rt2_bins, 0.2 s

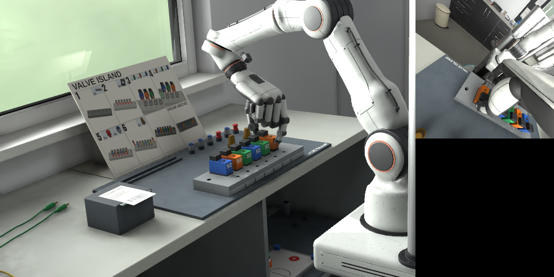R 508 -135 78, -2 3 -100, -100 -1 2, 30, tips 20 31 176, 21 102 177, 9 64 89, -14 61 80, -31 59 73. Base. Camera -564 1422 656, 61 -74 -29, -78 -62 -8

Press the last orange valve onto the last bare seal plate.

0 128 129 123 128 128 128 227 129 128 128 128 128 128 128 128 128 128 128 128 128 128 128 128 128 128
